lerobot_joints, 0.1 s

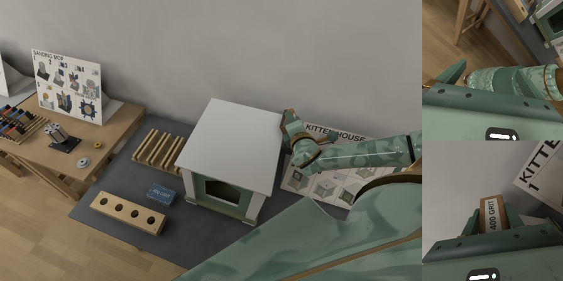R joints -5 72 -44 107 -15 -78 23, 379 -534 1101, 79 -55 -28, -51 -32 -80, 52. L joints -45 36 -2 77 -57 49 -118, 109 351 887, 54 -58 -62, -41 -82 40, 110. Torso joints 585. Base. Head -30 51. Camera 78 -38 1618, 55 -31 -78, -50 -87 0
{"right_j1.pos": -5.3, "right_j2.pos": 72.3, "right_j3.pos": -44.3, "right_j4.pos": 106.8, "right_j5.pos": -14.7, "right_j6.pos": -78.3, "right_j7.pos": 23.2, "right_grip.pos": 47, "left_j1.pos": -44.7, "left_j2.pos": 36.0, "left_j3.pos": -2.4, "left_j4.pos": 76.7, "left_j5.pos": -56.6, "left_j6.pos": 48.6, "left_j7.pos": -117.9, "left_grip.pos": 100, "t1.pos": 585.4, "forward.pos": 0.0, "left.pos": 0.0, "turn_left.pos": 0.0, "pan.pos": -29.9, "tilt.pos": 50.9}

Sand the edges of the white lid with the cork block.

{"right_j1.pos": -1.0, "right_j2.pos": 71.2, "right_j3.pos": -44.3, "right_j4.pos": 100.3, "right_j5.pos": -15.7, "right_j6.pos": -71.0, "right_j7.pos": 20.2, "right_grip.pos": 38, "left_j1.pos": -44.6, "left_j2.pos": 36.1, "left_j3.pos": -2.5, "left_j4.pos": 76.7, "left_j5.pos": -56.6, "left_j6.pos": 48.5, "left_j7.pos": -117.7, "left_grip.pos": 100, "t1.pos": 585.3, "forward.pos": 0.1, "left.pos": -0.1, "turn_left.pos": 0.0, "pan.pos": -29.9, "tilt.pos": 50.9}
